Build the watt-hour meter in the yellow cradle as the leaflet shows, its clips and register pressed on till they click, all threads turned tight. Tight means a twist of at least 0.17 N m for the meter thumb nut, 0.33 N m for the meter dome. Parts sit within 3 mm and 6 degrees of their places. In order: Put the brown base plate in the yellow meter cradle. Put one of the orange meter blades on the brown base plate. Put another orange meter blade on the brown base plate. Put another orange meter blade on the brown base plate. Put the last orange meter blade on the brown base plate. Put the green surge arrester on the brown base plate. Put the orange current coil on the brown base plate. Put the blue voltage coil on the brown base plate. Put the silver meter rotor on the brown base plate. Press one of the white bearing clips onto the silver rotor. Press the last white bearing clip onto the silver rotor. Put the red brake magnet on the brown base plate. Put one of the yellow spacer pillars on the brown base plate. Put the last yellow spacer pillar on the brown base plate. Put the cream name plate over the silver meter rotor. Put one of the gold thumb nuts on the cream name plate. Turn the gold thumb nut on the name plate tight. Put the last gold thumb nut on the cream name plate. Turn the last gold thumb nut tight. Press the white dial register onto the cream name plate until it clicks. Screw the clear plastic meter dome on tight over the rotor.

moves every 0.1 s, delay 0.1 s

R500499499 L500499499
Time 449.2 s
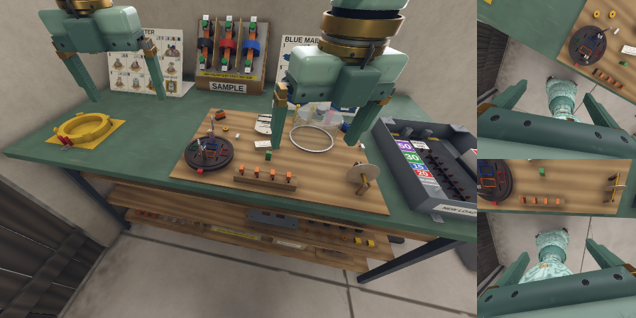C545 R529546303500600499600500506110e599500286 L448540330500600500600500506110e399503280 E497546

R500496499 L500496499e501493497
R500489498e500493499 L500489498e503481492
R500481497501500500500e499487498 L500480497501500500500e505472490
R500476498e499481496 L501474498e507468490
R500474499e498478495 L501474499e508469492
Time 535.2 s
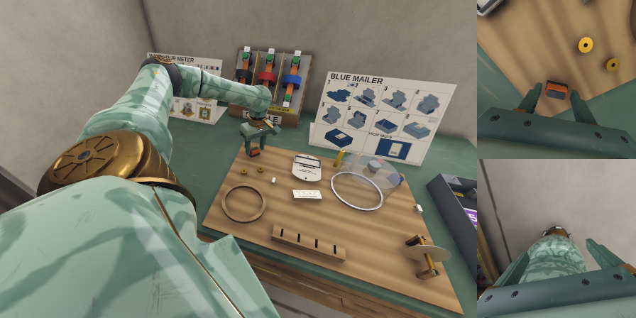C544 R554734188499600500485500401110e562610168 L516620385500600500411500454056e454538358 E558544

L500500499500500500460
L499499500500500500460
L500499500500500500460
L500499500500500500490
L500499500500500500490
L500499500500500500490
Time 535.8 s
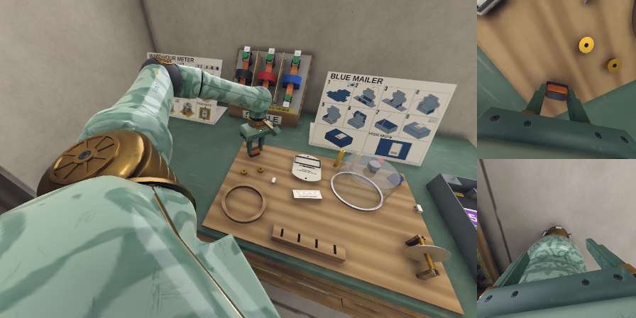C544 R554734188499600500485500401110e562610168 L516620385500600500411500454039e455538358 E558544

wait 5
L500499499
hold
hold
L499494499
L498488499
L494479499500497500500
L486472499500494500500
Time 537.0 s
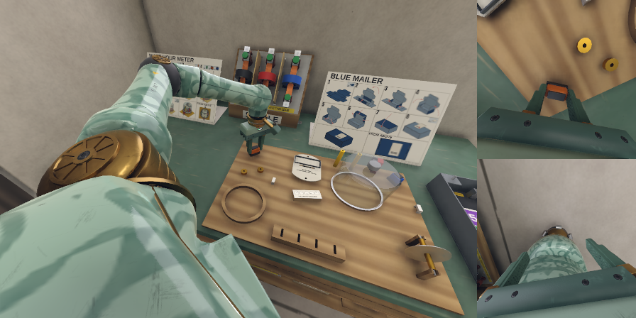C544 R554734188499600500485500401110e562610168 L516619385500600500411500454039e453538357 E558544

L473469498500487500500
L460469497500480500500
L448475497499475500500
L442483496499472501500
L439490496499470501500e455523472
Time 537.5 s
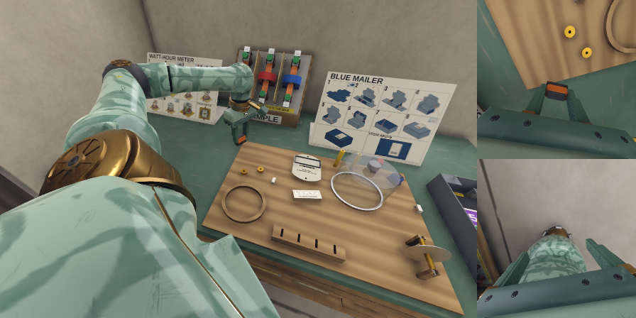C544 R554734188499600500485500401110e562610168 L498603384501600500429500430039e434540351 E558544

L437494496499469501500e457527468
L437496496499468501500
L437496496500468501500
L437496496500469501500
L437496496500469501500e474508466
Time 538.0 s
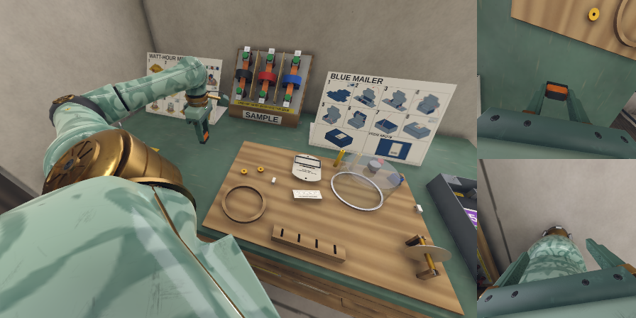C544 R554734188499600500485500401110e562610168 L465599382500600500480500402039e411551334 E558544

L436495496499469501500e477506467
L436495496499469500500e480500469
L437495496500469501500e483498471
L436495496500468501500e485496474
L437495496500469501500e489496478
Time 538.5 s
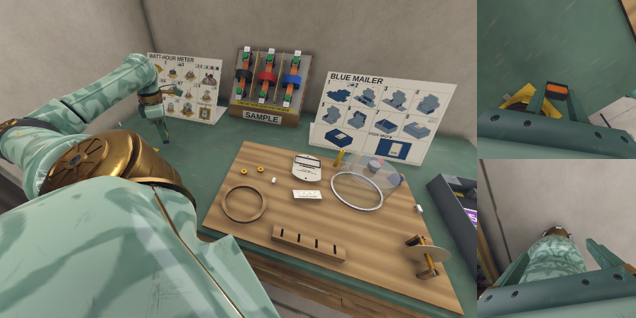C544 R554734188499600500485500401110e562610168 L433597380501600499532499405039e399554316 E558544

L437495496500469501500e492496482
L437495496500469501500e493493485
L439496496500469500500e495492490
L444500497500472500500e498496496
L453507497500477501500e500502500
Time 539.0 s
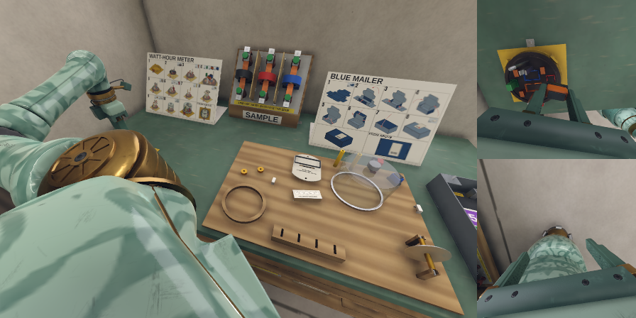C544 R554734188499600500485500401110e562610168 L396594378501600499584499445039e394551307 E558544

L469518498500484501500e502511501
L483526499500491501500
L493524500
L499516500
L501508500
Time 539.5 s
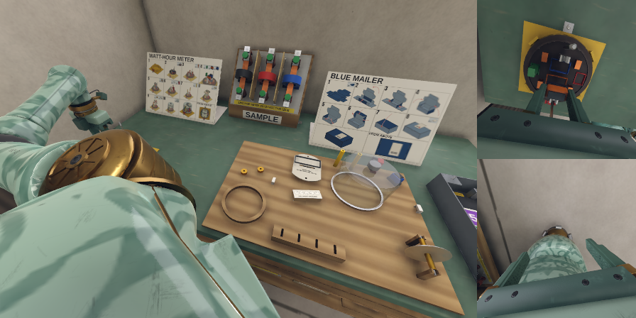C544 R554734188499600500485500401110e563610168 L380604377500600499595499468039e395556307 E558544

hold
hold
hold
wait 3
L500501501500500501500
L500504501
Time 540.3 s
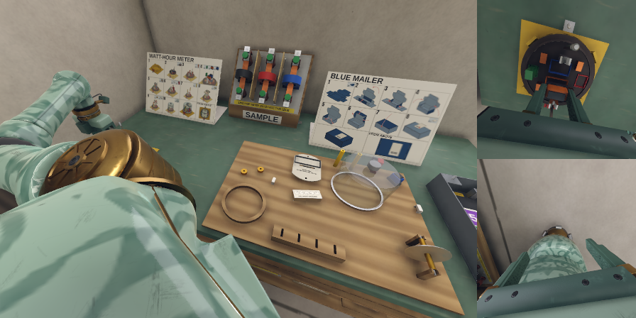C544 R554734188499600500485500401110e563610168 L380607377500600499595500468039e396557307 E558544

L500504501
L499502500
L500503500
L500505500
L500504500
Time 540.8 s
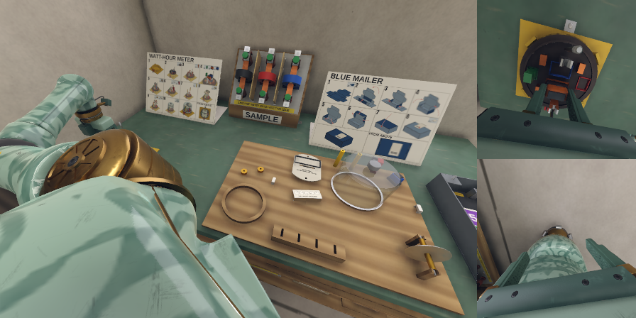C544 R554734188499600500485500401110e563610168 L380609378499600499595501468039e396558308 E558544

L500502499
L500501499
hold
hold
hold
L500499500500500500510
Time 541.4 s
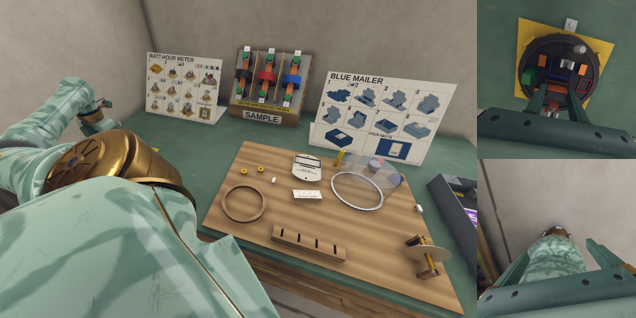C544 R554734188499600500485500401110e563610168 L380611378499600499595501468039e396559307 E558544

L500499500500500500509
hold
hold
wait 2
L500495499
L500489499
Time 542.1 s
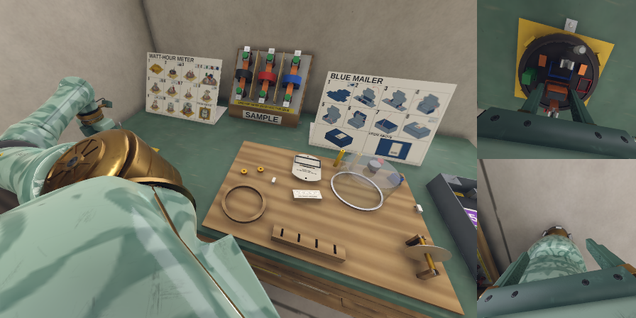C544 R554734188499600500485500401110e563610168 L380610378499600499595501468048e396559308 E558544

L501481500
L504476500e497488500
L514478498e497490497
L527485496e496491494
L543495495e496494493
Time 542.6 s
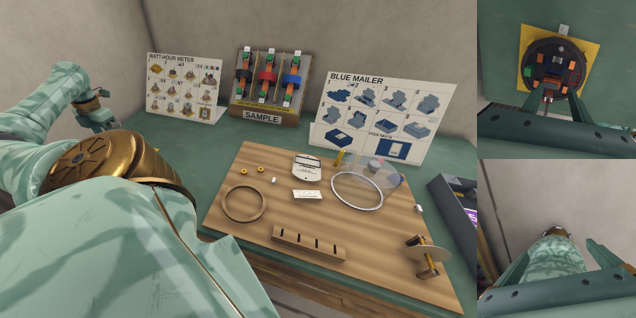C544 R554734188499600500485500401110e563610168 L385600377499600499595501468048e395554307 E558544

L555503494e498498495
L560508494e499498498
L561510493e501497505
L560510493e503498510
L556509494e505498514
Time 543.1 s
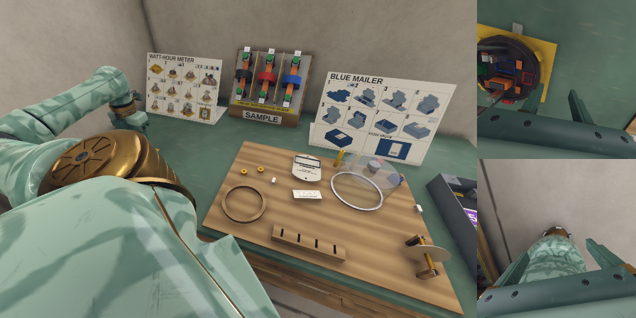C544 R554734189499600500485500401110e562610168 L415603374498600500595502468048e394552305 E558544

L542507495e505497514
L527504497e503500508
L513502498
L504501499
hold
